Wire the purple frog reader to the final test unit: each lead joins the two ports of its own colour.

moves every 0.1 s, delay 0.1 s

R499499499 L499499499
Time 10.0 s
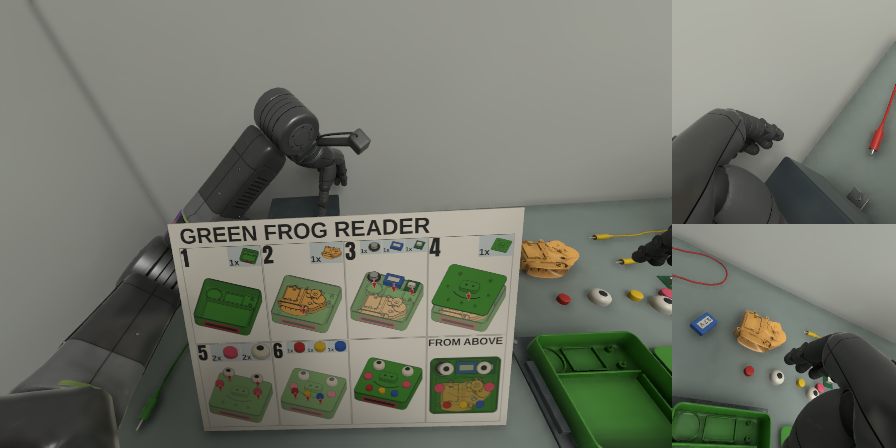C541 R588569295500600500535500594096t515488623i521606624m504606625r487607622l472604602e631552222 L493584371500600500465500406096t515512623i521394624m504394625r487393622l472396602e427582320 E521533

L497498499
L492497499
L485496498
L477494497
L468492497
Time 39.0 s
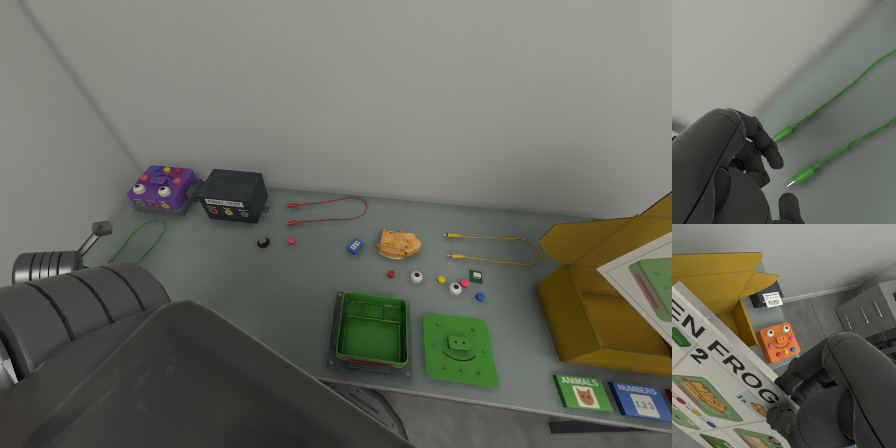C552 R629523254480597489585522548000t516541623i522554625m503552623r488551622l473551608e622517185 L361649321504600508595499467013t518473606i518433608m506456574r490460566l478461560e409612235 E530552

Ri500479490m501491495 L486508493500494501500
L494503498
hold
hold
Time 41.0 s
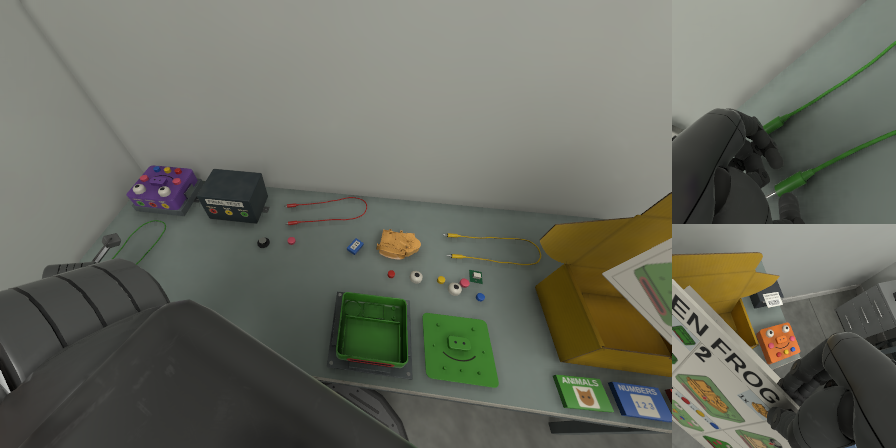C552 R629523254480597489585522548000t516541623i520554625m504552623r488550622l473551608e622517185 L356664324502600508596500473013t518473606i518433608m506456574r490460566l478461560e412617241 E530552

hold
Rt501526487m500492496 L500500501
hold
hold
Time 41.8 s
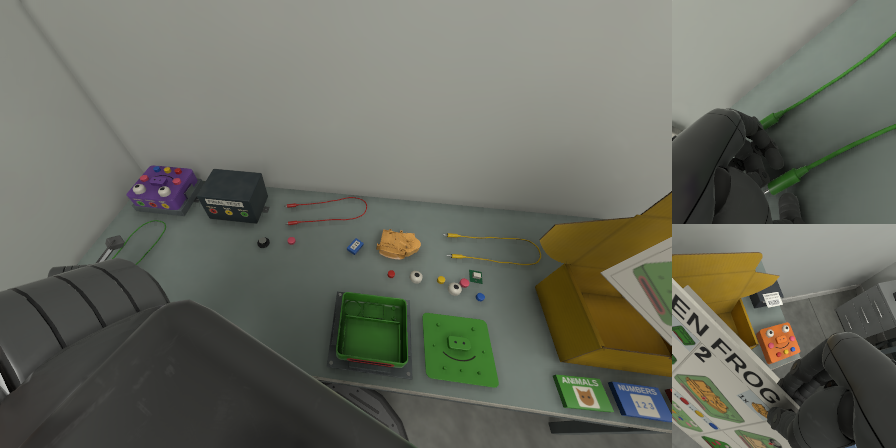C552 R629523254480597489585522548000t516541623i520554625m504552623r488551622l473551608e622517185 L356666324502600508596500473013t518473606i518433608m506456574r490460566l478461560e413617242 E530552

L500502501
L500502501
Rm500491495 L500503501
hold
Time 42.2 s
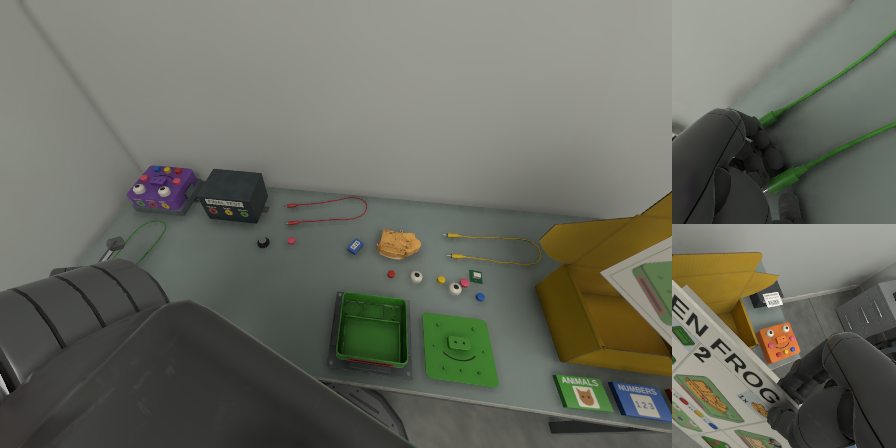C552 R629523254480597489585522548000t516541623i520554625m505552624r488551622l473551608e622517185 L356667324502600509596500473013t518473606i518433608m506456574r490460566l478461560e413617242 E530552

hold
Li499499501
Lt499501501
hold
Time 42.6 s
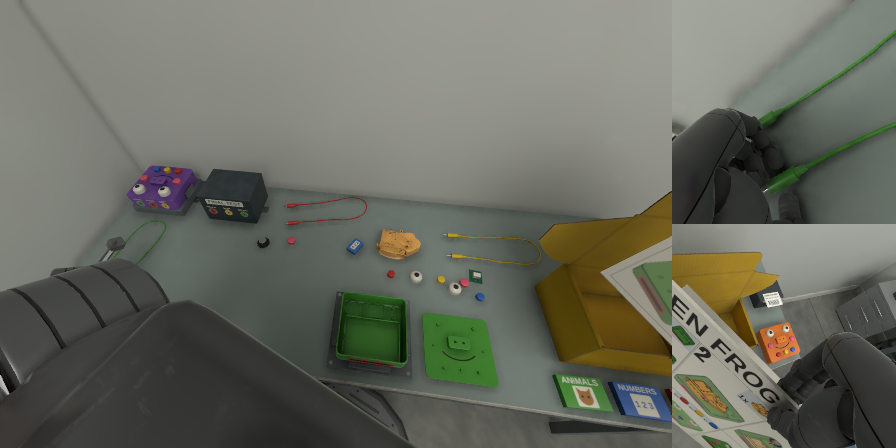C552 R629523254480597489585522548000t516541623i520554625m505552623r488551622l473551608e622517186 L356667324502600509596500473013t517473606i517433607m506456574r490460566l478461560e413617242 E530552

Lt500501501
Lt500498501i500502501
Lt500496501i500504501
L500502501i500505500
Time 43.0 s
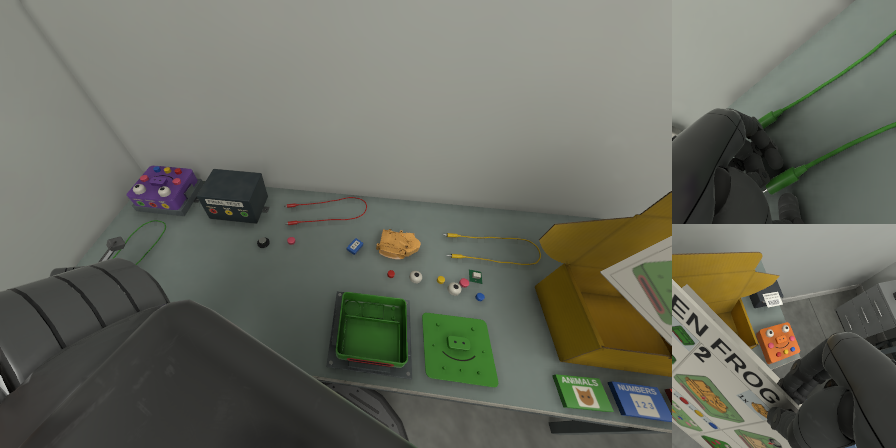C552 R629523254480597489585523548000t516541623i520554625m505552623r488551622l473551608e622517185 L356667324502600509596500473013t517473606i517434608m506456574r490460566l478461560e413617242 E530552

L500502500t501496500i501505500
L500501500i501505500
Lt500498500i500505500
L500501501t500498500i500505500
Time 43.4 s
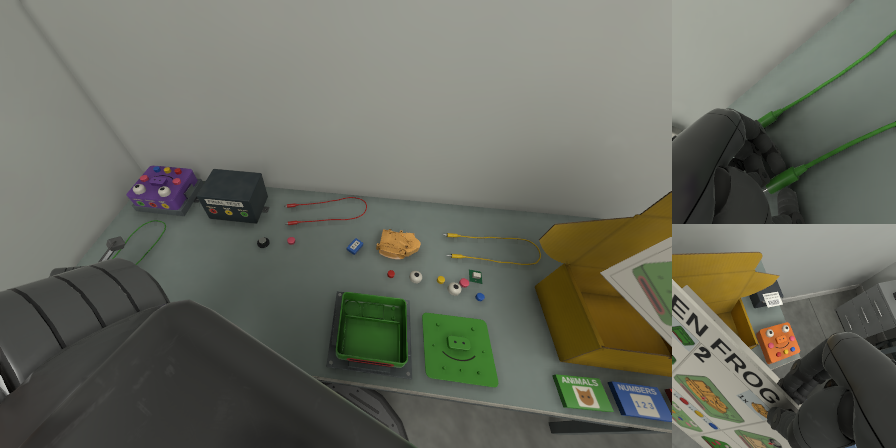C552 R629523254480597489585523548000t516541623i520554625m505552623r488551622l473551608e622517185 L356667324502600509596500473005t518468606i518440608m506456574r490460566l478461560e413617242 E530552

Lt500497500i501505500
Lt500500499i500501500
Lt500498498i500503498m500500499r500500498l500500498
L500502501t501494497i501505497m500500497r500500497
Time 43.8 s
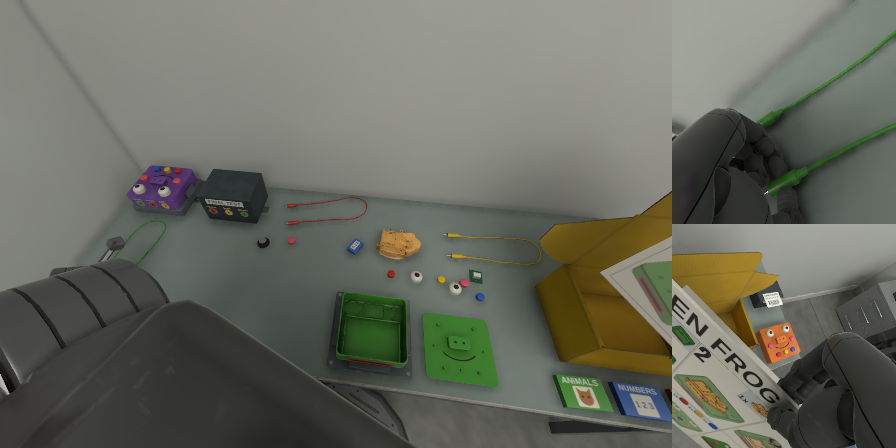C552 R629523254480597489585522548000t516541623i520554625m505552623r488551622l473551608e622517185 L356667324502600509596500473002t518467607i519443608m506456574r490460566l478461560e413617242 E530552

Lt501493497i501506497r500500497l501500497
Li501507497m500500497r500500497
Lt500493497m500500497r500500497l501499498
Lm500500497r500500497l501499498
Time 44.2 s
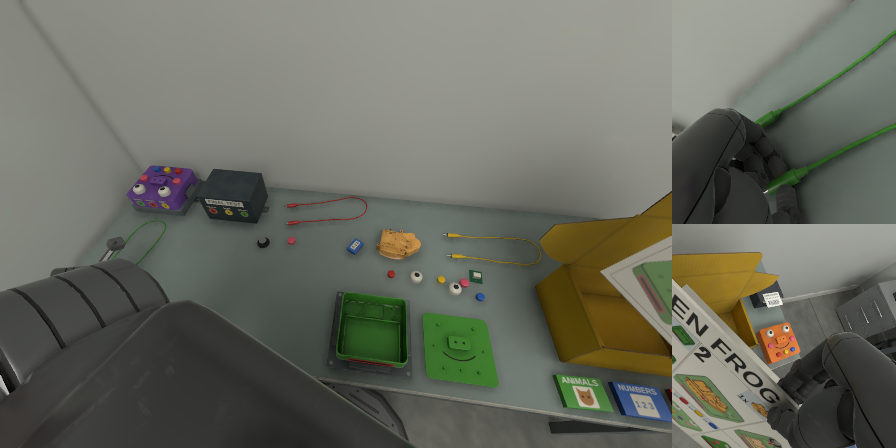C552 R629523254480597489585522548000t516541623i520554625m505552623r488551622l473551608e622517185 L356667324502600509596500473000t518466605i519444607m506456571r490460563l479461557e413617242 E530552

Lm500500497r500500497l500500498
Lm500500497l500500498
Lm500500497r500499497l500500498
hold
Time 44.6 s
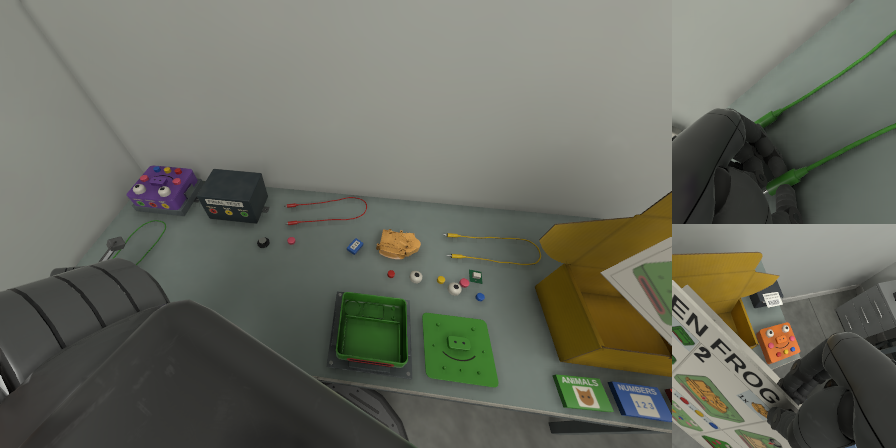C552 R629523254480597489585522548000t516541623i520554625m505552623r488551622l473551608e622517185 L356667324502600509596500473000t518465606i519444607m506456567r490460559l479460554e413617242 E530552

Lm500500497l500499498
L500499501t501490495i502511495m500499498r499499499
L500497501t502488494i503512493
L500491501500501500500t502487494i503513493r500499499l500499499
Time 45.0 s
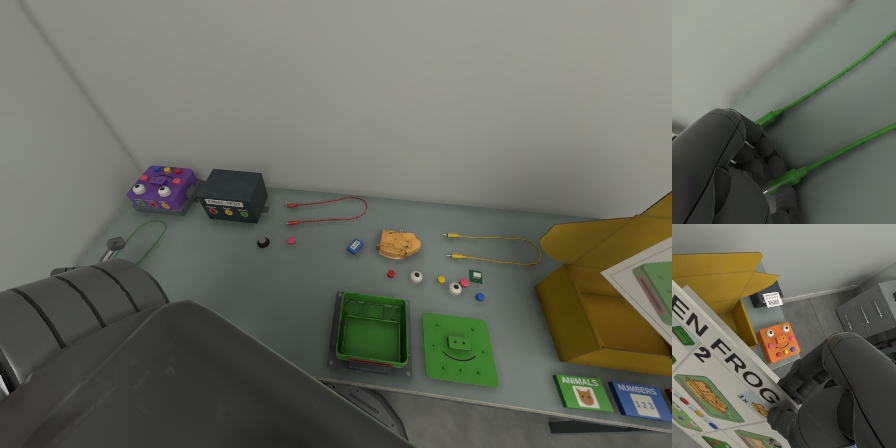C552 R629523254480597489585522548000t516541623i520554625m505552623r488551622l473551608e622517185 L356667324502600509596500473000t517465606i519444607m507456563r490459557l478459552e413617242 E530552

Ri499480490 L501483501502502500500t502486493r500499499
L503473502504504499500
L505464502506506498500
Ri498483491 L506454503508508498500
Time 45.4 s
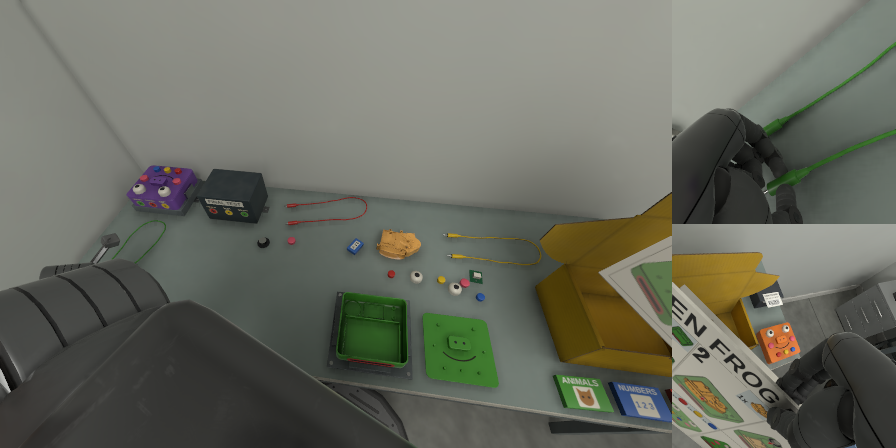C552 R629523254481597489585522548000t516541623i522554625m505552623r488551622l473551608e622517185 L356662324503599511596500471000t518465606i519445608m506455563r490458556l478458551e412616240 E530552

L507447504511510497500
Ri499481490r500498499 L508441505513512497500e488479479
Ri502478489r500496498 L509437505514514497500
L510435505513515498500
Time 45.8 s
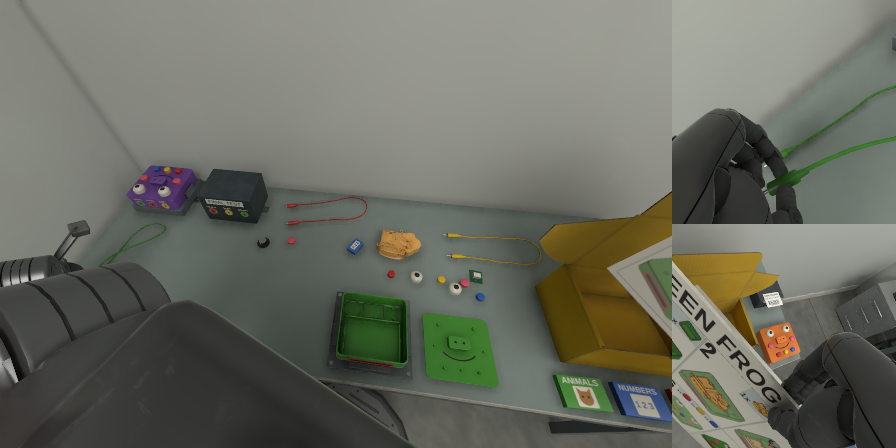C552 R629523254481597489585522548000t515541623i518554625m505552623r488550622l473551608e622517185 L359642326508597523591502459000t518465606i519445608m506455563r490458556l478458551e409610233 E530552

Ri499480490m499492496 L511435506511516498500
L511434507509517500500e487488499
Ri498482491m500494497r501498499 L511434508508517501500e486491507
Ri498484492m501496498 L512435508507517503500e486497517
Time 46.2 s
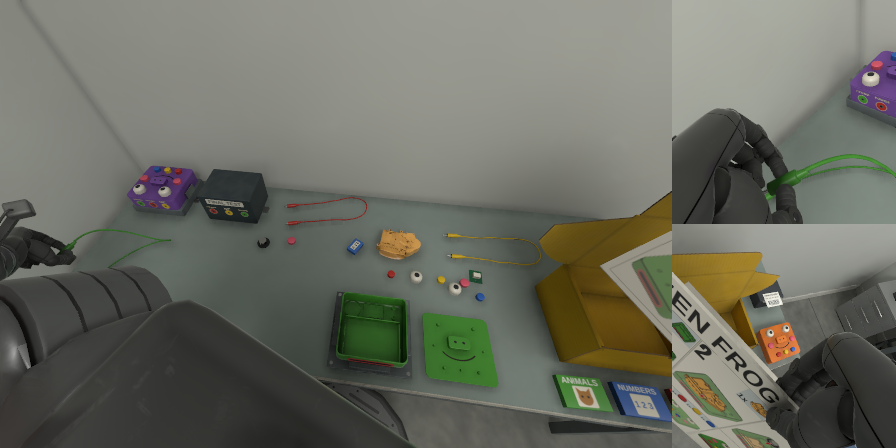C552 R629523254480597489585522548000t517541623i522553625m503551623r487549621l473551608e622517186 L363617328516592535581508442000t518465606i519445608m506455563r490458556l478458551e403602228 E530552

L512435508505518504500e480490519
Ri494489495r501496498 L514436508505518505500e480494527
Rt499529486i492494497m501495497r501494497l501500500 L516437508505518504500e478489527
Ri494490495 L520439509507518503500
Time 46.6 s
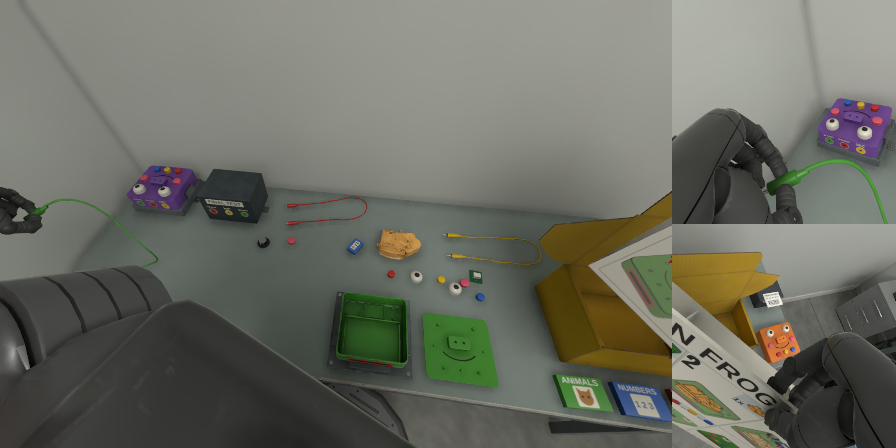C552 R629523254481597489585523548000t517540624i526552624m504552624r488551622l473551608e622517186 L368592331520590538565517426000t518465606i519445608m506455563r490458556l478458551e396599236 E530552

Ri497481492m501492497 L524441510509519502500
Rt500526487i497477489m500492496r500498499l499500500 L529442510511519501500
Ri499475488 L532444510512520499500
L535446511513520498500
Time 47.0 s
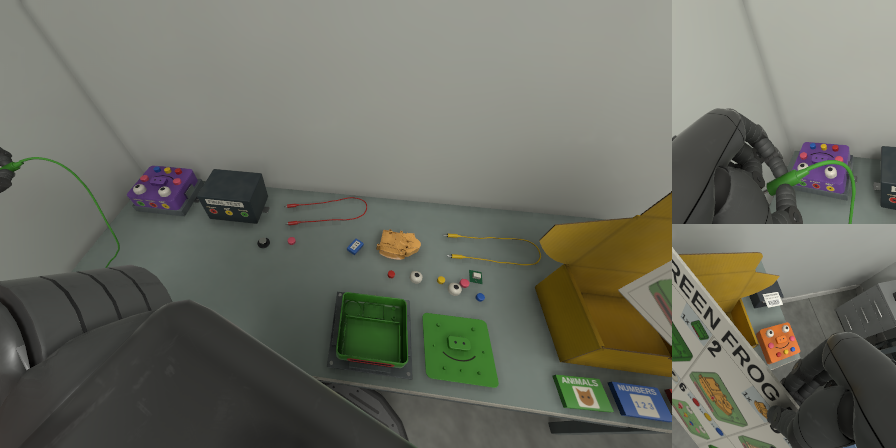C552 R629523254481597489585522548000t516542623i519556625m504551623r488547620l473551608e622517185 L377569334526587542544528415000t518465606i519445608m506455563r490458556l478458551e388594245 E530552

Ri498478489m501495498 L535448512514520498500
L533454511513519499500
L528464509511518501500
Rt501528486i498481490m501493496r501496498 L521480507508518504500
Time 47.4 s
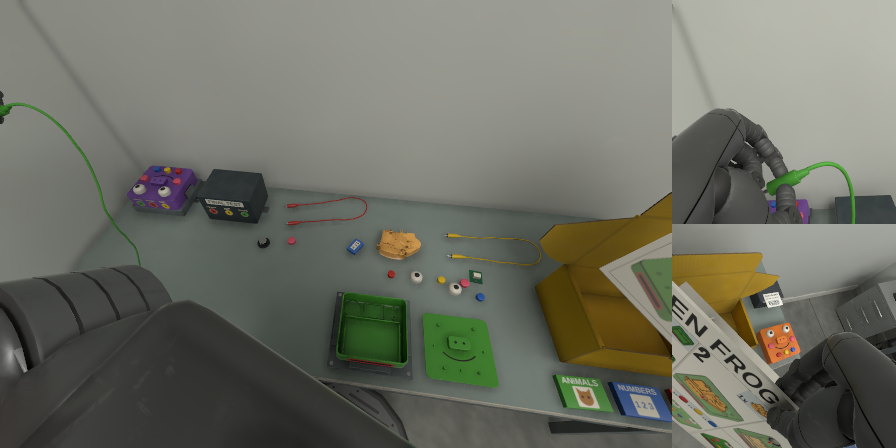C552 R629523254481597489585522548000t516541624i522553625m503552624r487550621l473551608e622517185 L391548338540578548521543412000t518465606i519445608m506455563r490458556l478458551e383589257 E530552

L514497505504517507500
L505516503501515511500
Rt501528486i500478489 L497534501498513514500
L492548499495512517500
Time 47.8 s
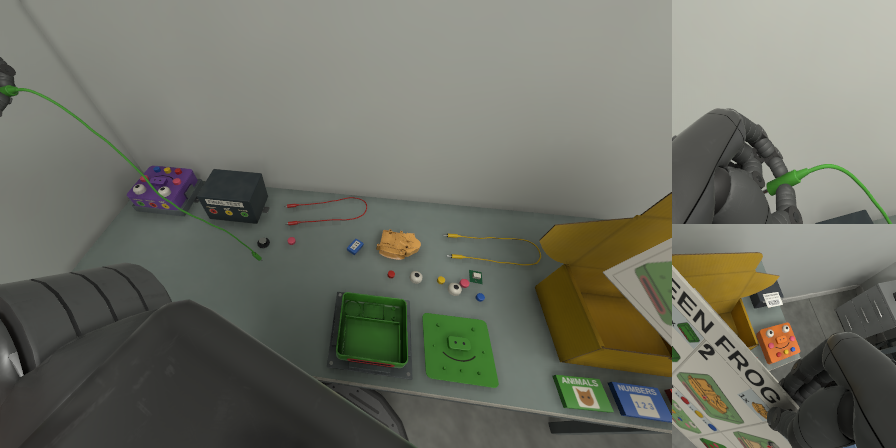C552 R629523254481597489585522548000t516541623i519554625m503551624r488549621l473551608e622518185 L397546339543579544497550413000t518465606i519445608m506455563r490458556l478458551e382588263 E530552

Rr500499500 L488557498492512520500
L486561498491512521500i503513492m500500499r500499500
L485563498490512521500
L486563498489512521500
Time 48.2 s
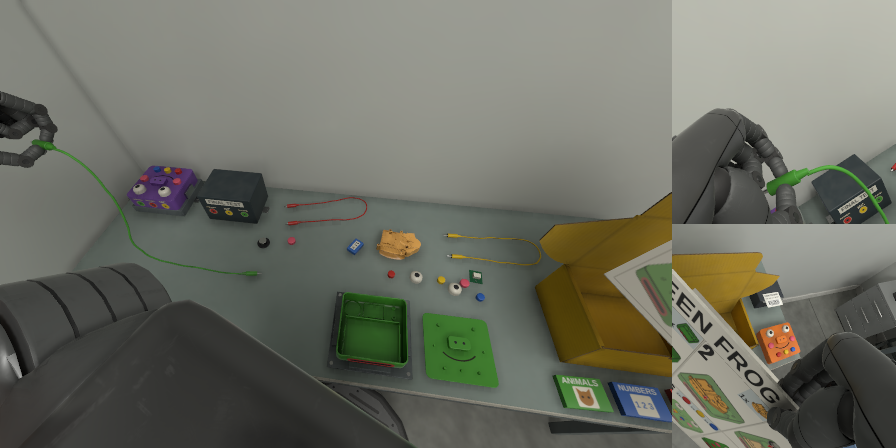C552 R629523254481597489585522548000t516541624i520554625m503551624r488549621l473551608e622518185 L392567338528591531472538412000t518465606i519445608m507455563r490457556l478458551e384592258 E530552

L486563497489513521500e502499484
L486562497489514519500
L486563497491515516500
L486564498493516513500
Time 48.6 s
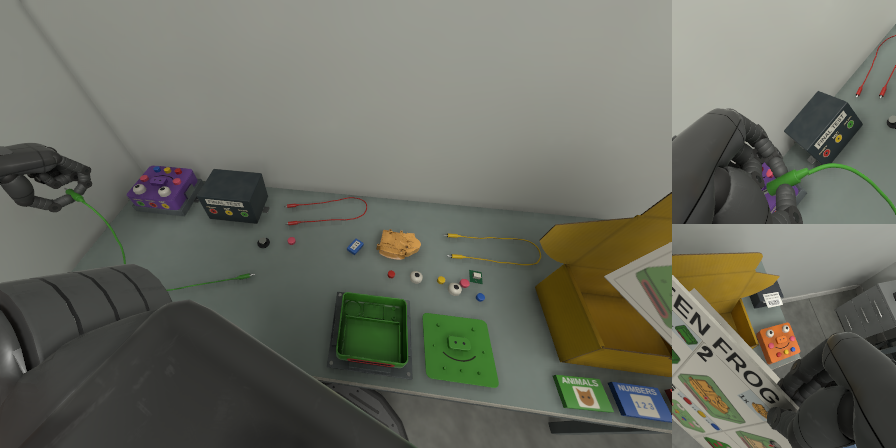C552 R629523254481597489585522548000t516541624i520554625m503551624r488549621l473551608e622517185 L386592336507599514450515415000t518465606i519445608m507455562r490457556l478458551e386593252 E530552

L485564499495516509500
L485564499496516506500
L484564499496515502500
L484563499496513499500
